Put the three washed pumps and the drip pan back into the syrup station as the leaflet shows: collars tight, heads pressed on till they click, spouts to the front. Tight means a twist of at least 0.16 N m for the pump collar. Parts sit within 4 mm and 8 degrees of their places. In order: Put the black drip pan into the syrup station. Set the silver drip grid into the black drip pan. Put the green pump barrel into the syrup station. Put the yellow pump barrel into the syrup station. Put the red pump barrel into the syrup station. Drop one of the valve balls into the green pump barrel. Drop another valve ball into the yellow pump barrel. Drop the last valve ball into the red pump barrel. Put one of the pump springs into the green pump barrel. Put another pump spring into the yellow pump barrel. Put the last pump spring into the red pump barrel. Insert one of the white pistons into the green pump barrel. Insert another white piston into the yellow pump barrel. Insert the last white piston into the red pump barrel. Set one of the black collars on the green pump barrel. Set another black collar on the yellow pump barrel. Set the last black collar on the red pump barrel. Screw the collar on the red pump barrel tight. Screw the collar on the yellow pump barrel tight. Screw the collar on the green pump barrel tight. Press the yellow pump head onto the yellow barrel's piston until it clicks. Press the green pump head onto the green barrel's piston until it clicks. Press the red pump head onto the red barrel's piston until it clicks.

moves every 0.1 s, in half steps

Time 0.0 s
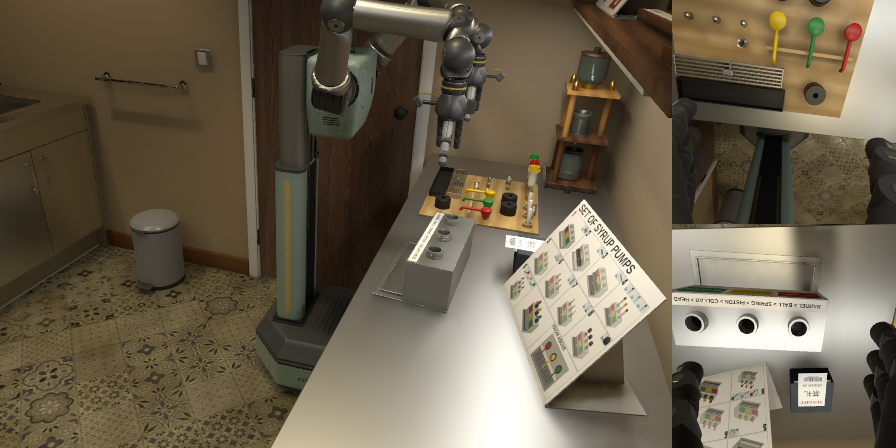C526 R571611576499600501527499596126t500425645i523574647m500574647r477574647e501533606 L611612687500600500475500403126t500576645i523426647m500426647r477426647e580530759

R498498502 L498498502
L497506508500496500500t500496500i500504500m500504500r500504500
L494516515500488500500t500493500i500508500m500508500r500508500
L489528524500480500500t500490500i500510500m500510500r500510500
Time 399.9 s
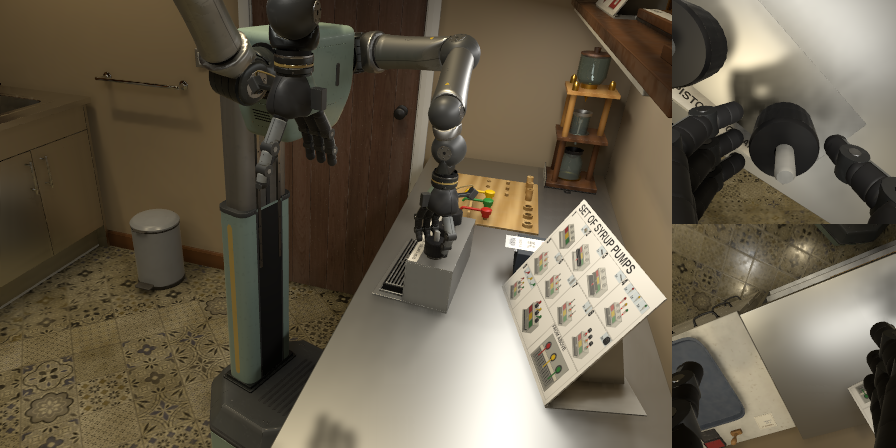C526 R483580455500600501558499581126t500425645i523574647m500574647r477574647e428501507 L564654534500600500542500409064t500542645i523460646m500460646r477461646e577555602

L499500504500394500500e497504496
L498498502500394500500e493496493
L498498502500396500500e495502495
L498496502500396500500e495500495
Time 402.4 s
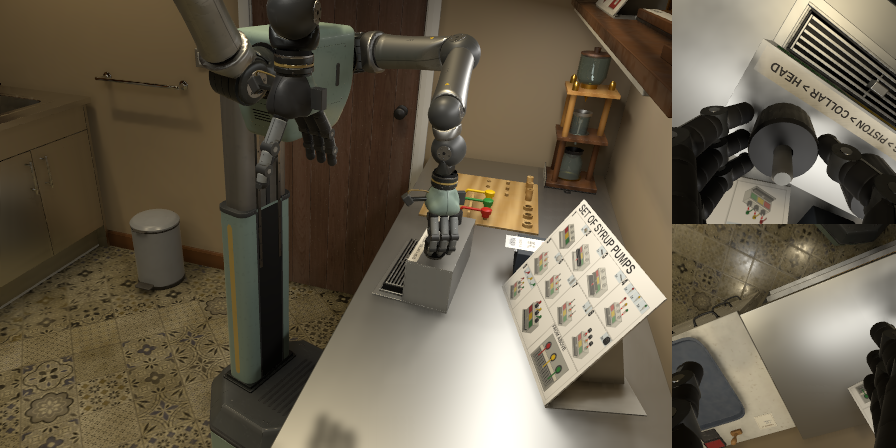C526 R483580455500600501558499581126t500425645i523574647m500574647r477574647e428501507 L564654534500600500493500600050t500534645i523469646m500466647r477469647e577555602

L498498502500572500500t500487497i500506499m500507499r500506499e487478490
L498498502500594500500m500508499
L498498502498604500500t500487497i500505499m500510498r500505499
L498498502498606500500i500504499m500511498r500504499e483468490
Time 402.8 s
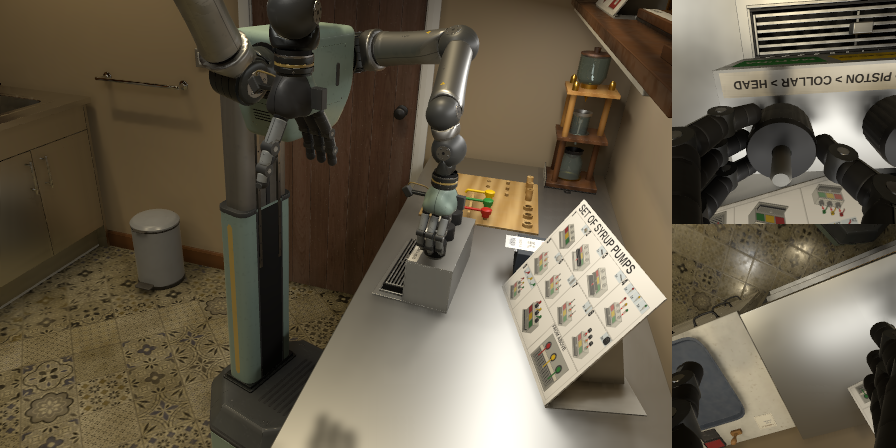C526 R483580455500600501558499581126t500425645i523574647m500574647r477574647e428501507 L564654534500600500558500581047t500531644i523474645m500467647r477474646e575550601

L496498503500606500500i500503500m500512498r500504499
L496498503500608500500t500487497
L496498503500606500500
L497498504500604500500
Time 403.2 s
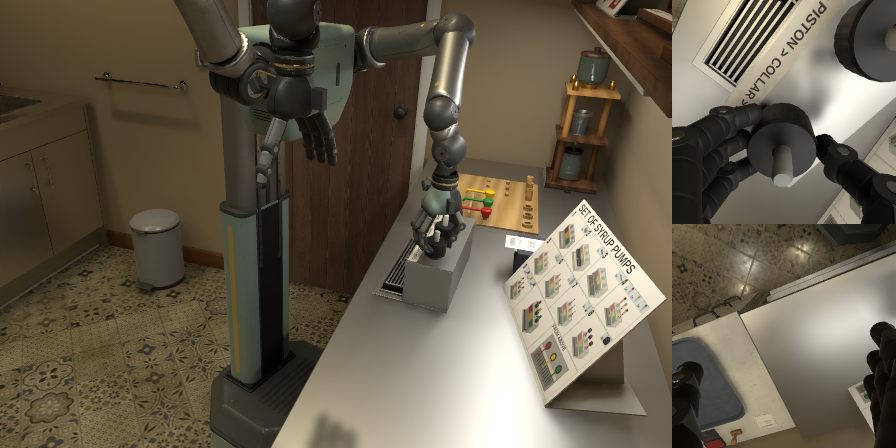C526 R484580455500600501558499581126t500425645i523574647m500574647r477574647e428501507 L564654534500600500599500515047t500531644i523475646m500467647r477475646e571543599

L497498504498604500500e491492495
L497498504498606500500e500504498
L497498504500604500500e499508496
L497498506500604500500e499506496
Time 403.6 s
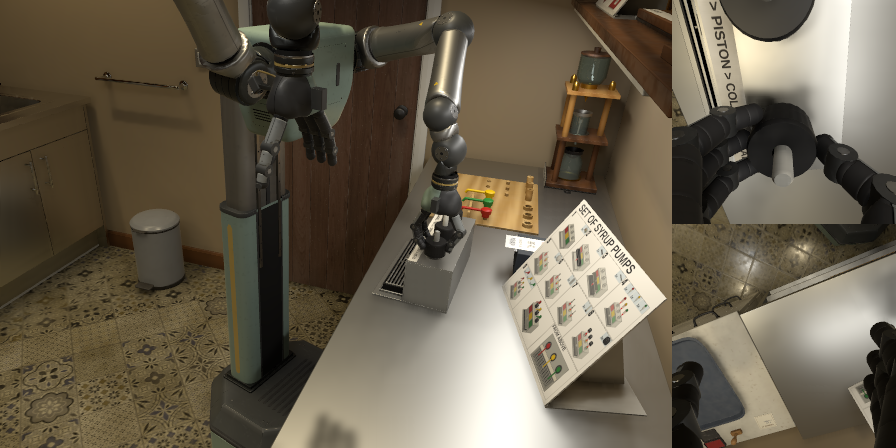C526 R484580455500600501558499581126t500425645i523574647m500574647r477574647e428501507 L564654533500600500580500440047t500532644i523475646m500467647r477475645e571542599

L497498506500606500500e496500497
L497498506500604500500e497504496
L497498506500606500500e500504498
L497498506500604500500e497502496
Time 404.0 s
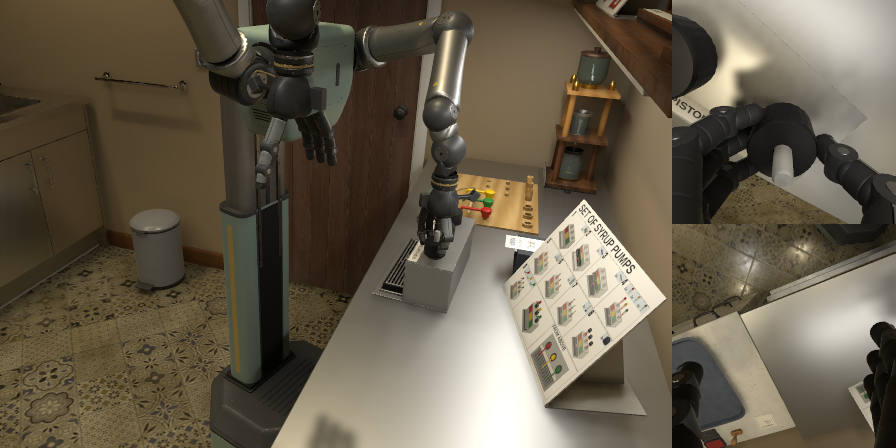C526 R483580454500600501558499581126t500425645i523574647m500574647r477574647e428501507 L564654533500600500513500401047t500532645i523475646m500467647r477475645e570542599

L499498508500606500500e497504496
L499498508500604500500e500506498
L499498506500604500500e502506500
L499498506500604500500e500504498
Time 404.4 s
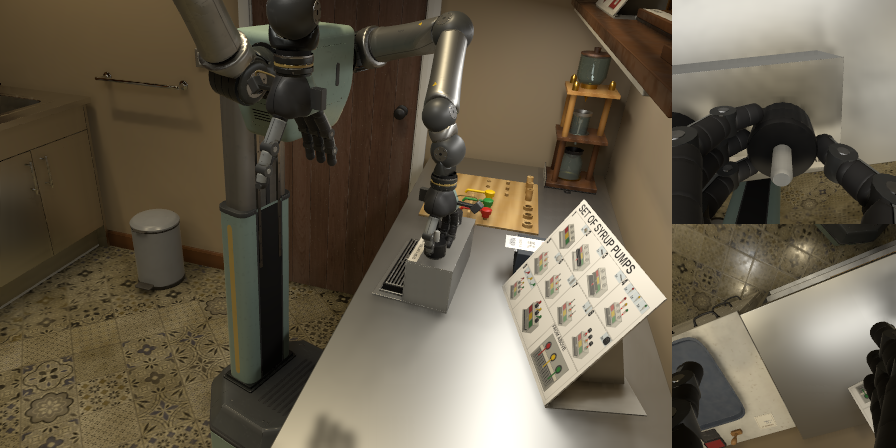C526 R483580454500600501558499581126t500425645i523574647m500574647r477574647e428501507 L564654533500600500439500421047t500532645i523475646m500467647r477476645e570542598

L501498506500604500500e498502498
L501498506500606500500e498502498
L501498506500604500500
L501500506500600500500
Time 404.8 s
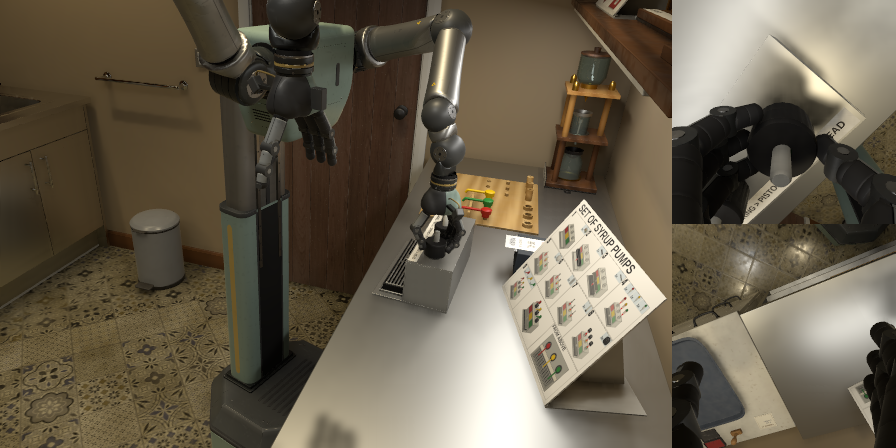C526 R483580455500600501558499581126t500425645i523574647m500574647r477574647e428501507 L563654534500600500401500488047t500532645i523475646m500467647r477476645e569541598

L501498506500560500500
L503498506500522500500
hold
hold
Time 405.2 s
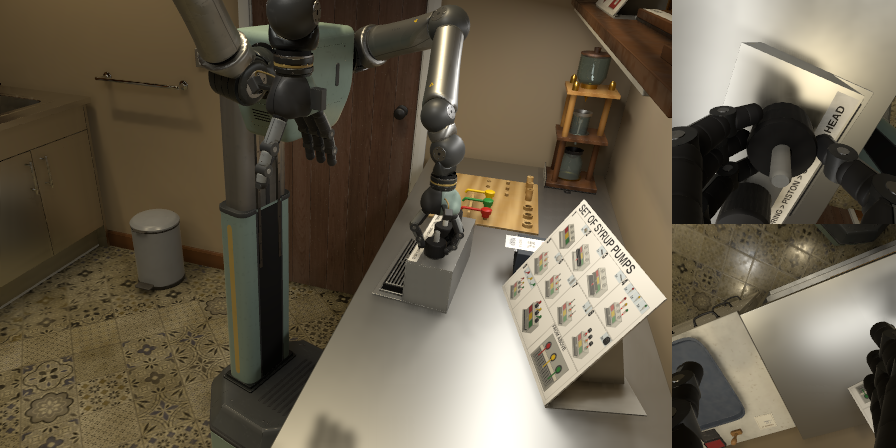C526 R483580455500600501558499581126t500425645i523574647m500574647r477574647e428501507 L563654534501600500400501507047t500531645i523475646m500467647r477476645e567539597

L503498504498496500500t500490498m500509498r500501500
Lt500497500i500501500m500503500
L501498506500494500500t500501500i500499500m500499500r500499500
hold
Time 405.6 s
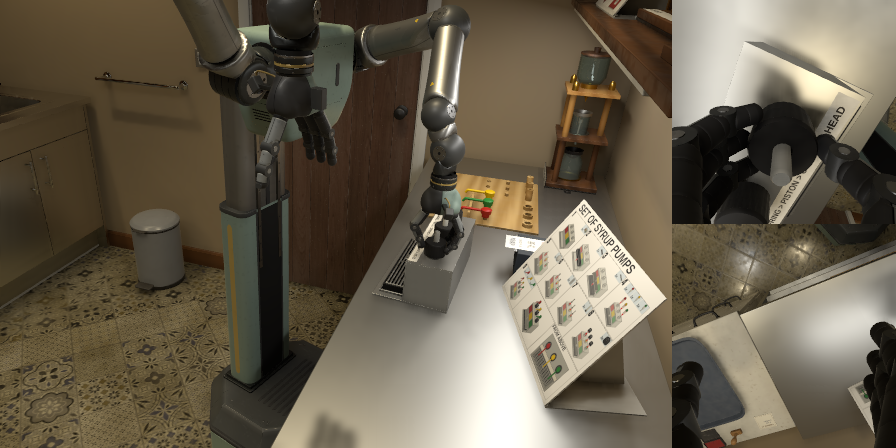C526 R483580455500600501558499581126t500425645i523574647m500574647r477574647e428501507 L564654534500600500400501504049t500533645i523475646m500466647r477475646e568539598

L501500504500492500500i500498500m500499500r500499500
L501500504500488500500t500501500m500499500r500498500
L501498504500472500500t500502500i500497500m500497500r500496500
L500498502500450500500t500507500i500491501m500493500r500490501
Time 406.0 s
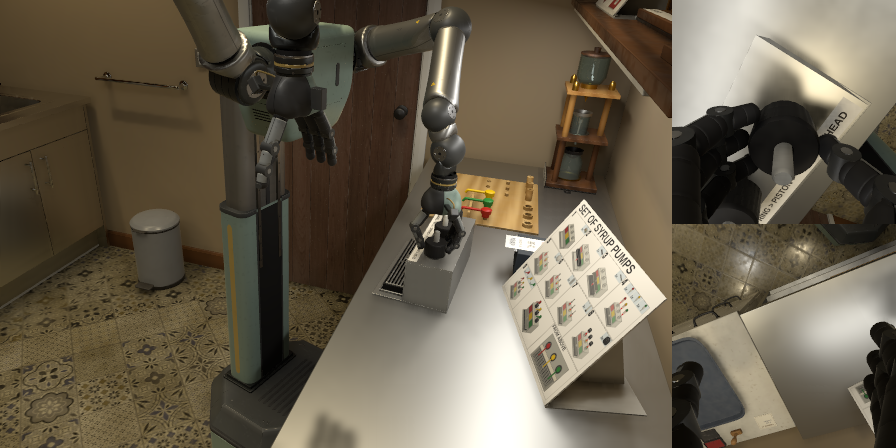C526 R483580455500600501558499581126t500425645i523574647m500574647r477574647e428501507 L564654534500600500401500488053t500535645i523472646m500464647r477472646e569540598

L500498500500424500500t500510500i500488501m500493500r500488501
L498498502500406500500t500506500
L499498504500398500500i500494500m500499500r500494500
L499498504500394500500m500501500
